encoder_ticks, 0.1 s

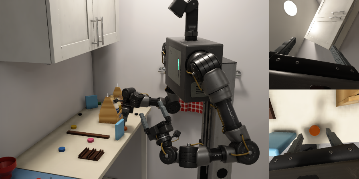R joints -10 12 7 116 52 -104 143, 344 -424 56, 16 -5 -99, -29 -96 1, 72. L joints -25 22 9 121 -31 63 111, 303 239 379, 26 -59 77, 56 -55 -62, 110. Torso joints 935. Base. Camera 556 1429 824, -15 -95 -28, -99 16 -1
1939,2189,2124,3372,2637,868,3678,72,1762,2295,2150,3420,1694,2769,3314,110,935,0,0,2048

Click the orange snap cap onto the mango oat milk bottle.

1944,2166,2143,3360,2645,886,3643,72,1762,2295,2150,3420,1694,2769,3315,110,935,0,0,2048
